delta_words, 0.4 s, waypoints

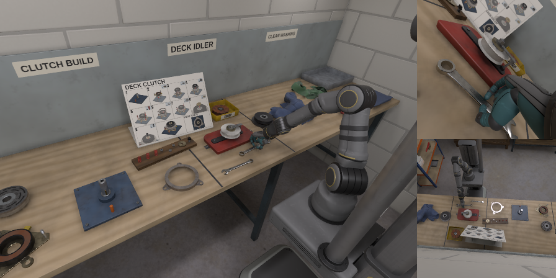R 276 733 910, 0 100 0, -57 0 82, 7, tips 13 24 91, 15 50 93, 5 37 53. Base. Camera 735, 3 61 79, 100 -5 0

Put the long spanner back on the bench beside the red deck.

R right 1 tipaway 0 close 4t500501499i501498499m500500500 B500500500
